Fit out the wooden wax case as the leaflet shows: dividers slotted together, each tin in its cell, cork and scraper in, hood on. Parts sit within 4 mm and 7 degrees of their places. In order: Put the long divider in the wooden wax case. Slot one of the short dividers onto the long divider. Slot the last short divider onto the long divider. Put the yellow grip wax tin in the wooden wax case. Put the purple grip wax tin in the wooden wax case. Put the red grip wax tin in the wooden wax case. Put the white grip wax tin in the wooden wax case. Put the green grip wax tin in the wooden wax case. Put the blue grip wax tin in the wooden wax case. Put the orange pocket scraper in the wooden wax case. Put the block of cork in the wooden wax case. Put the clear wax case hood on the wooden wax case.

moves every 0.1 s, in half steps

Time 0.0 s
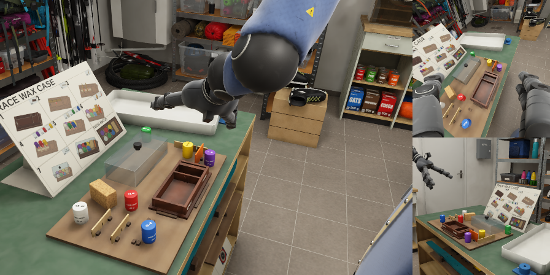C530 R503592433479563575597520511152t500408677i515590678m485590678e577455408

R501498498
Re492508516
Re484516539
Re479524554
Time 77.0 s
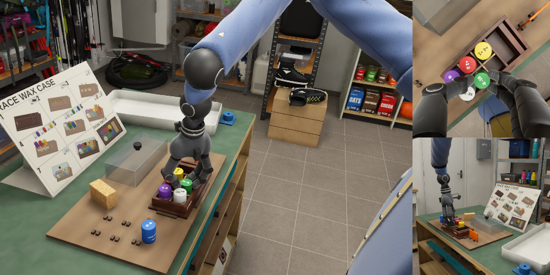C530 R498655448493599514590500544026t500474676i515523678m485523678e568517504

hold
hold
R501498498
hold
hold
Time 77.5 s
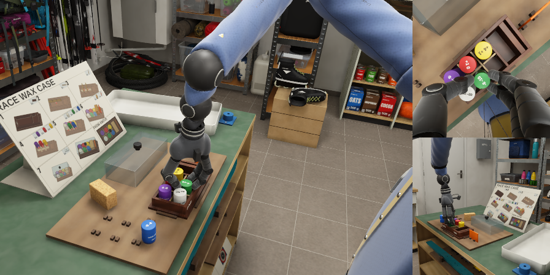C530 R498655447493599514590500544026t500474676i515523678m485523678e567517504

R501496498t500505499i500496499m500496499
Rt500500499i500499500m500499500
R499496497t500498500i500501500m500502500
Rt500498500i500503500m500503500
Rt500498500i500503500m500503500
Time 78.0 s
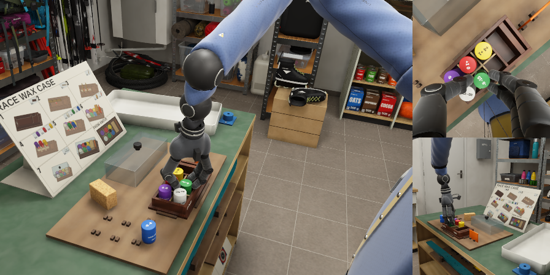C530 R498655448493599514590500544030t500472676i515524678m485525678e567517504

R501494498
R502478496i500502500m500502500
R500462496501500503500i500503500m500502500
R497460488502500514500m500502500
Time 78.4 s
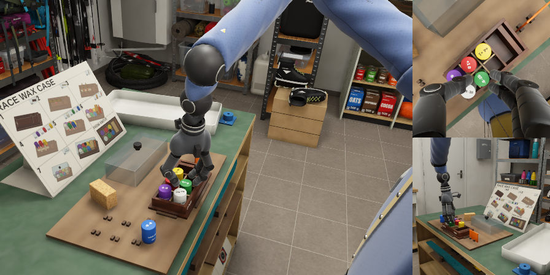C530 R498651448492599515590501544034t500470676i515527678m485527678e569515504

R495468478504498524500t500500501
R489474466505498531500e512484499
R480478453506500534500
R472484434507498532500
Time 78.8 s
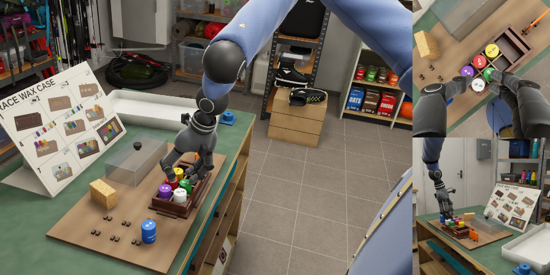C530 R495645441472594518588517545036t500470677i515529678m485528678e571510503

R464488417505498527500
R459492410503498517500e432496439
R455496408502498505500t500499500e426496427
R455502412501498489500e428502428
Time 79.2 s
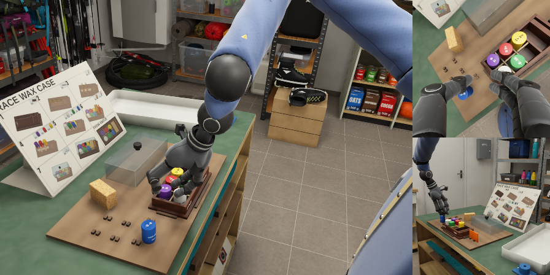C530 R486644424461590520584527547036t500470677i515529678m485528678e556509489

R457506418498498477500e432510433
R462510431497498470500e441516443
R471514449496498467500e449524454
R481518465495498469500e460526468
